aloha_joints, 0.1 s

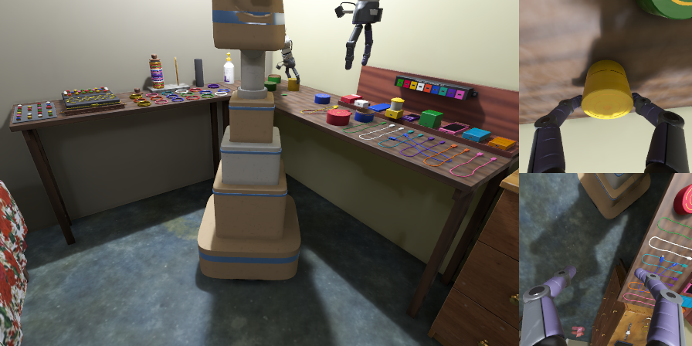R joints 122 56 -112 128 -83 17 110, 307 -340 1032, 0 0 -100, 64 77 0, 89, tips 0 -53 146, 0 53 146. L joints 71 93 -128 99 -11 -18 25, 239 610 791, 35 19 -92, -46 89 1, 65, tips 0 44 146, 0 -38 145. Torso joints 548. Base. Camera 37 -1197 1142, 0 87 -49, 100 1 3
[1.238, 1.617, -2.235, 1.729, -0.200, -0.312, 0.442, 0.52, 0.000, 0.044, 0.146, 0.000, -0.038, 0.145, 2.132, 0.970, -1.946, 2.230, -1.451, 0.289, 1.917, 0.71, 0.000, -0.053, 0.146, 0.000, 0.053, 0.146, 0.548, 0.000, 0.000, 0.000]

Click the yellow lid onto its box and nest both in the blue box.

[1.257, 1.657, -2.196, 1.763, -0.262, -0.313, 0.429, 0.40, 0.000, 0.019, 0.142, 0.000, -0.004, 0.137, 2.135, 0.973, -1.945, 2.234, -1.453, 0.291, 1.919, 0.71, 0.000, -0.053, 0.146, 0.000, 0.053, 0.146, 0.547, 0.000, 0.000, 0.000]
